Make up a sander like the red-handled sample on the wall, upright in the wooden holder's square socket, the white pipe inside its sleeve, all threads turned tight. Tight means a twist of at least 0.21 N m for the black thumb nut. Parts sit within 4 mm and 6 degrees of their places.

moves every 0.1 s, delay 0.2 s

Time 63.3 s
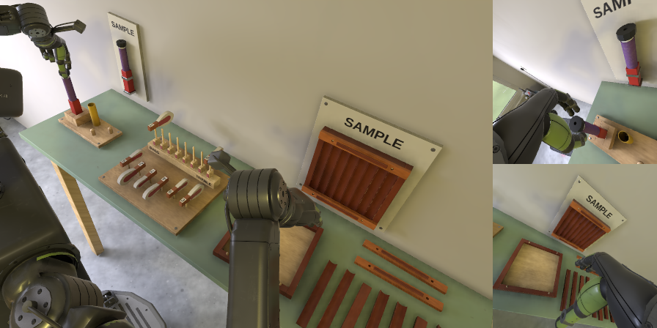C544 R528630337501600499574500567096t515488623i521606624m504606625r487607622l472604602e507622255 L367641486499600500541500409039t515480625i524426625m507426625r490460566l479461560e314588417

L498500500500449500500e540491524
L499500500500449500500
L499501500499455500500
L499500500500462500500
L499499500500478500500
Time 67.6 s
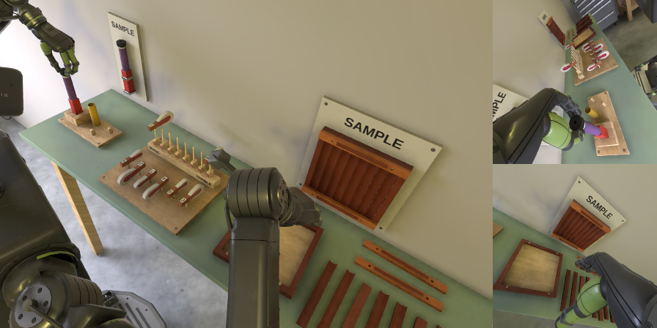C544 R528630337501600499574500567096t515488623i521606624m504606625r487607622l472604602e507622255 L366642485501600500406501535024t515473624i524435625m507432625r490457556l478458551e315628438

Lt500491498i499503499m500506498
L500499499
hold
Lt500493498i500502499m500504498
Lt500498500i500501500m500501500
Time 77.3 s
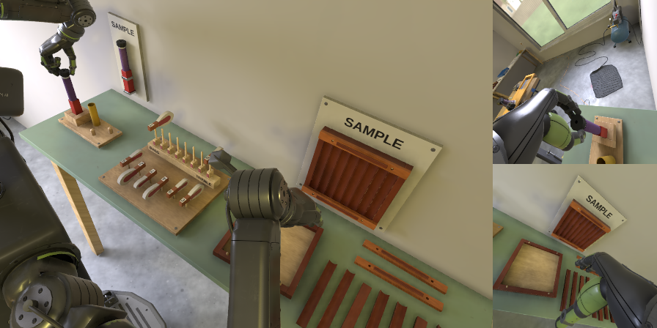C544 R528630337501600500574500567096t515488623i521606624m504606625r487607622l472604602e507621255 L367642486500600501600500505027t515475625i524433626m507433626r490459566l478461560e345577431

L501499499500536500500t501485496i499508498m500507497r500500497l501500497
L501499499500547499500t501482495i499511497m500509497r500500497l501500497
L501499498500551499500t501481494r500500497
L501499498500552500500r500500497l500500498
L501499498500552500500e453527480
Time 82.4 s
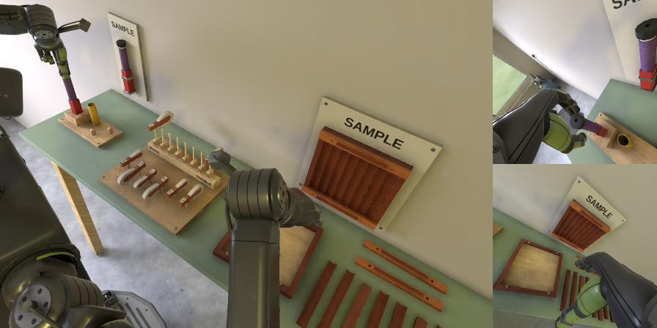C544 R528630337501600499574500567096t515488623i521606624m504606625r487607622l472604602e507621255 L367641485499600500557501418039t514481624i524426625m507426626r490460566l478461559e321581418

L498500501500452500500
L499499501500458500500
L499499500500472500500
hold
L499499499500498500500
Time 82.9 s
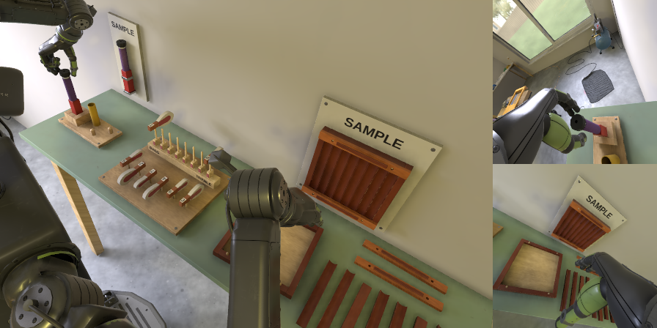C544 R528630337501600499574500567096t515488623i521606624m504606625r487607622l472604602e507621255 L367642486500600500600500494039t514481624i524426625m507426626r490460566l478461559e342578430

hold
Lt501497500i500503500m500504499
Lt501494500i500505500m500506500
Li500505500m500506500
L499499500t500495500i500505500m500505500
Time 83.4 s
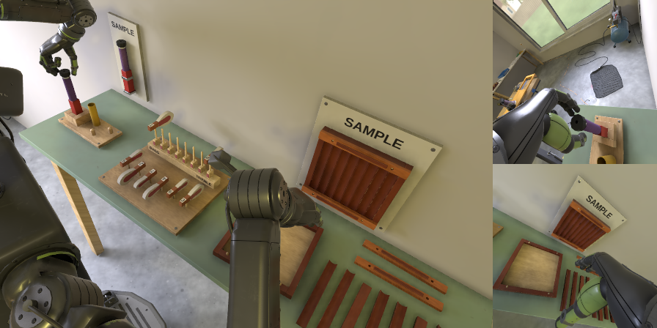C544 R528630337501600500574500567096t515488623i521606624m504606625r487607622l472604602e507621255 L367642486499600500600501505038t515480624i524427625m507427626r490460566l478461559e344578431

Lt500498500i500502500m500501500
Lt500494498i499503499m499504498r500500499
L500499500500501500500t501488497i499505499m499506498r500500497l501500497
L500499500500508500500t501486496i499506498m500507497
L501499499500518500500t501486497i499507499m500507498r500500497
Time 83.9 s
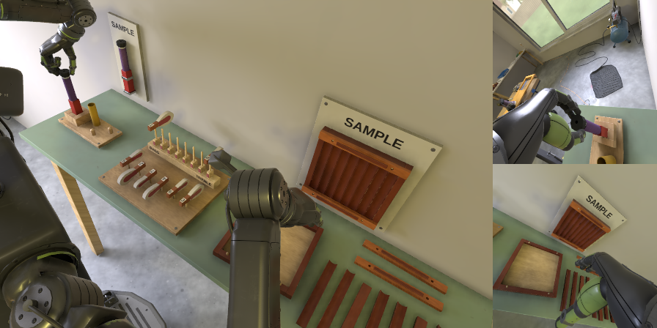C544 R528630337501600499574500567096t515488623i521606624m504606625r487607622l472604602e507621255 L367642486499600500600501504026t515474624i524433625m506433625r490460565l479461559e344578431

L500499498500532499500i499507498m500508497r500500497l501500498
L500499498500545499500t500486496l501500498
L501499498500550499500i499508498r500500497l500500498
L502498498501552499500t500484495l500500498e454518479
L502498499501552500500t500482495i499509498m500509497r500499497l500500498
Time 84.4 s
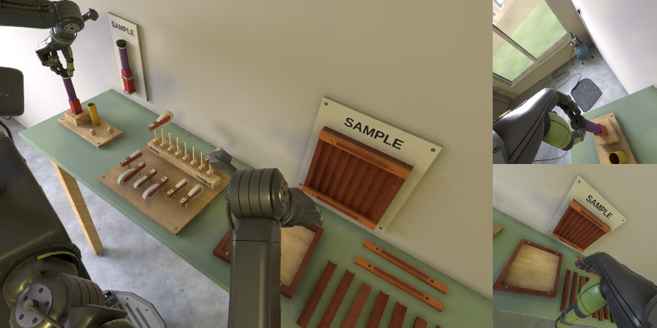C544 R528630337501600500574500567096t515488623i521606624m504606625r487607622l472604602e507621255 L367642485500600500587500452024t516473624i523433625m506434625r490460561l479461555e333579427

L501498498501552500500l500499498
L501498498500552500500
L501498498500553500500t499483495r499499498l500499499
L501498499501551500500t499484496i499508498m500508498l500499499
L500497500501548500500t499485496m500507498r500499499
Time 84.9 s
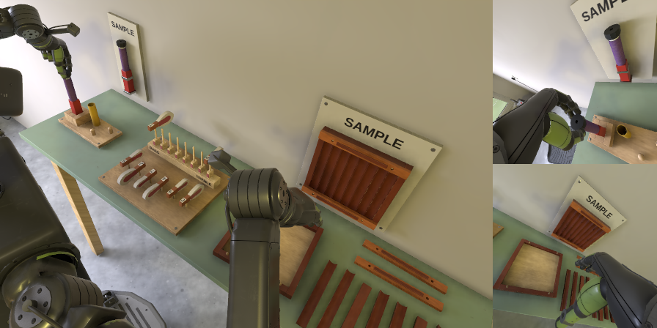C544 R528630337501600500574500567096t515488623i521606624m504606625r487607622l472604602e507621255 L367642485500600500509500400024t516473624i524434625m506434625r490459557l479460552e309594416

L500497500500547500500i499507498r500498499l500499499
L500498501500547500500t500487496i499506498
L499498501501548501500t500489497i499505499m500506498
L499498501501550501500
L500499500500551501500t500487497i499506499
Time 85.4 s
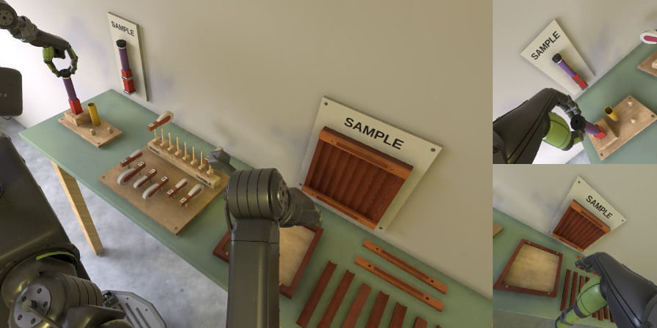C544 R528630337501600500574500567096t515488623i521606624m504606625r487607622l472604602e507621255 L366642485500600499428500431024t515473624i524434625m506434625r490457556l478458551e300611415

L501499500500552500500i499506498
L500499500501550500500
L500499501501546500500
L500499500500535501500
L501499499500519501500
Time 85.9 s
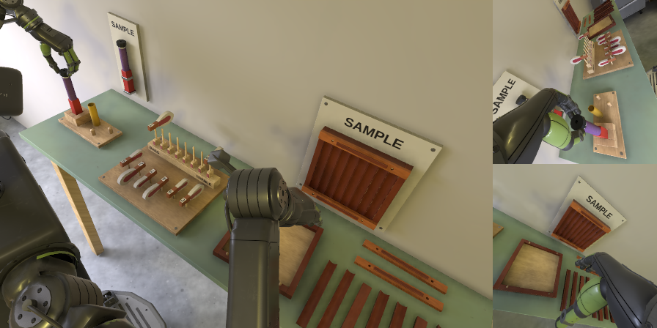C544 R528630337501600500574500567096t515488623i521606624m504606625r487607622l472604602e507621255 L366642485501600500402501517024t515473624i524434625m506434625r490457556l478458551e310625433

hold
Lt500486496i499507498m500507497
hold
hold
Lt500488497i499506499m500506498
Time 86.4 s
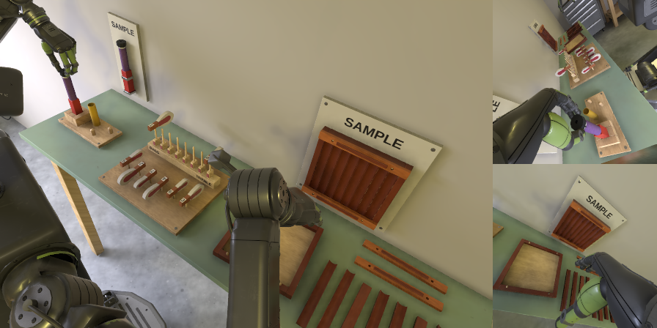C544 R528630337501600499574500567096t515488623i521606624m504606625r487607622l472604602e507621255 L366642485500600500409500541024t515473624i524434625m506434625r490457556l478458551e319630442

L500499500500498501500t500495499i500502499m500503499
L500499499500489500500t500501500i500499500m500499500
L500499499500478500500t500503500i500497500m500497500
L500498498500464500500t500504500i500495500m500495500
L501499498500454500500t500506500i500493500m500493500r500502504l500501503e467473460
L501499497500449500500t500504500i500496500m500495500
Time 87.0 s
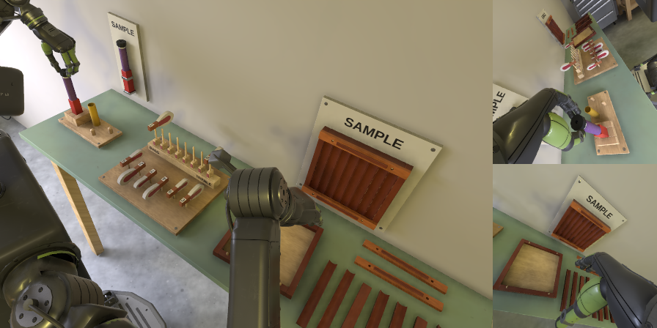C544 R528630337501600499574500567096t515488623i521606624m504606625r487607622l472604602e507621255 L366642485499600500403499525028t515475624i524432625m507432625r490457556l478458551e314627437

L501499498500448499500r500502507l501502506
L501499499501449499500r500500504l501501503
L502500499501450500500r500500504
L502500500500451500500l500500502
L502500500500453499500r500500502
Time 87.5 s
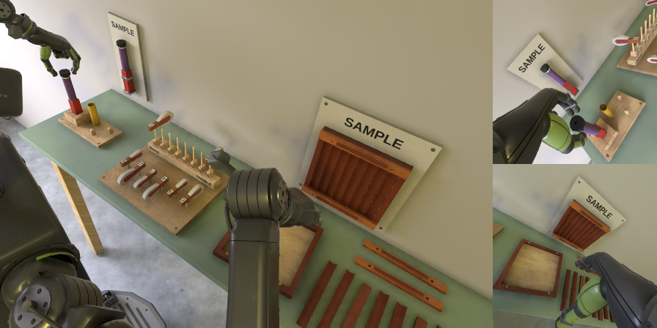C544 R527630337501600500574500567096t515488623i521606624m504606625r487607622l472604602e507622255 L366642485499600500421499438039t515480624i524426625m507426625r490459562l479460556e300613417

L502500500500452499500r500500502
L502500501500451499500l500500502
L501500502500450500500r500501501
L500500502499449500500
L500500502499448499500
